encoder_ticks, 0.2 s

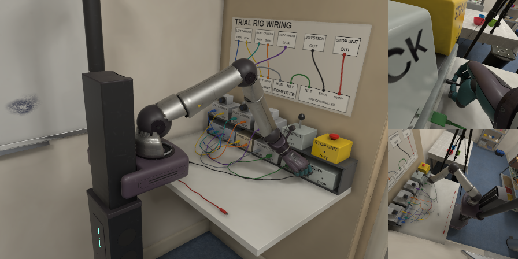R joints 19 64 12 80 85 -39 -14, 679 -223 37, 48 -2 -88, -4 -100 0, 0, tips 16 37 106, 18 57 108, 7 45 63, -10 43 56, -22 42 51. Torso joints 723. Base. Camera -447 -806 683, 60 71 -36, 77 -64 4
2268,2779,2180,2960,3018,1602,1890,0,16,37,106,18,57,108,7,45,63,-10,43,56,-22,42,51,723,0,0,2048

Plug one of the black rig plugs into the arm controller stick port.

2351,2771,2251,2941,3127,1679,1758,0,22,59,92,24,34,90,7,45,63,-10,43,55,-22,42,52,723,0,0,2048
